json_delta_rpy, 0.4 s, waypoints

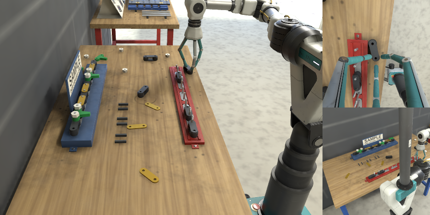R 313 -541 42, 0 0 -100, -84 54 0, 33, tips 0 -23 200, 20 12 200, -20 12 199. Base. Camera 713 795 666, -16 -83 -53, -98 17 3

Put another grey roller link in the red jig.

{"arm": {"position": {"x": 1.4, "y": -1.2, "z": -24.2}, "thumb": {"thumb_x": 0.0, "thumb_y": 0.4, "thumb_z": -0.4}, "index": {"index_x": 0.3, "index_y": 0.1, "index_z": 0.1}, "middle": {"middle_x": 0.6, "middle_y": -0.2, "middle_z": -0.1}}}
